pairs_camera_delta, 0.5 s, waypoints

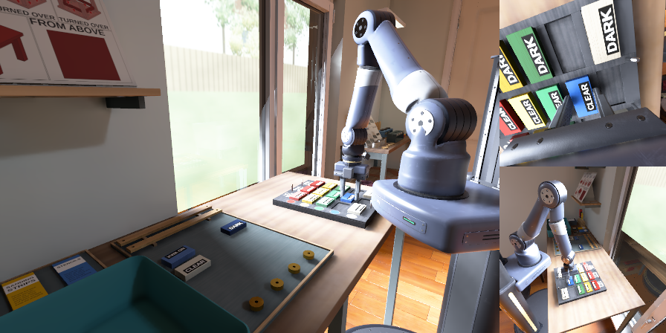R 373 107 1007, 2 97 25, 79 14 -59, 41. Base. Camera 395, -1 -97 -24

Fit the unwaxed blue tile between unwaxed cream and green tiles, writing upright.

position x=-1 y=-8 z=-3 grip=+4 | base forward=+0 left=+0 turn_left=+0.0
